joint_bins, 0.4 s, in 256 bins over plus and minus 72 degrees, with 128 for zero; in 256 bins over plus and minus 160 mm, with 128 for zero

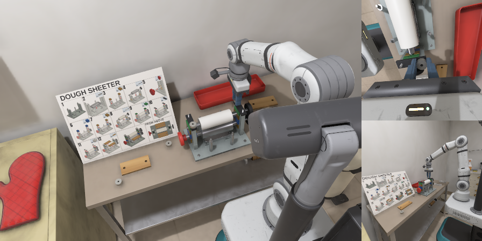R joints -3 3 115 0 62 -82, 463 19 924, 0 0 -100, 100 -9 0, 23. Torso joints 319. Base. Camera -227 367 1697, 65 -11 -75, -28 -95 -10

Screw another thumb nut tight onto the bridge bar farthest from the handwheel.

128 128 128 128 128 213 1 128 128 128 128
